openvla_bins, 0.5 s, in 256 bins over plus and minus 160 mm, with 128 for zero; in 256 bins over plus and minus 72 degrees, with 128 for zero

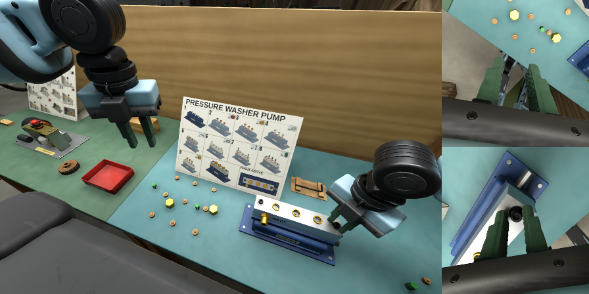R 288 186 404, 0 73 68, 48 60 -64, 19. L -168 -13 353, 0 73 68, 100 -6 6, 28. Base. Camera 545, 0 -73 -68

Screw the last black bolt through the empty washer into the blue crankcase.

128 128 128 128 56 59 43 128 128 128 128 128 128 66 128 128 128
